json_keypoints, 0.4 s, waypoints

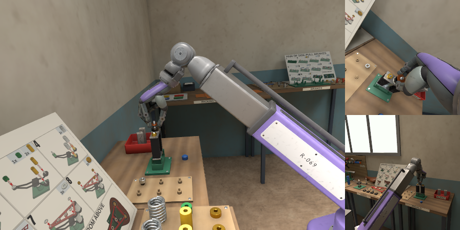R 554 -308 979, 0 0 -100, 96 -29 0, 18, tips 14 29 122, 24 60 122, 6 64 123, -8 29 64, -17 31 56. Base. Camera 632 365 1181, -20 -94 -26, -97 23 -9
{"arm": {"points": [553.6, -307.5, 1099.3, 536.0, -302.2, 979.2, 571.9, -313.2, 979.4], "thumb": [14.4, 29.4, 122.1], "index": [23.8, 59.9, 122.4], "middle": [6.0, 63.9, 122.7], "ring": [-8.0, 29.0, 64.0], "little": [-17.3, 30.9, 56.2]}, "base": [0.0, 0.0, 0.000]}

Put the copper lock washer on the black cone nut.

{"arm": {"points": [553.8, -307.8, 1089.4, 543.4, -304.8, 969.3, 565.0, -311.4, 969.4], "thumb": [15.4, 42.3, 118.2], "index": [22.9, 55.3, 121.4], "middle": [6.4, 57.2, 120.6], "ring": [-8.3, 29.3, 63.0], "little": [-16.7, 31.0, 56.7]}, "base": [0.0, 0.1, 0.000]}
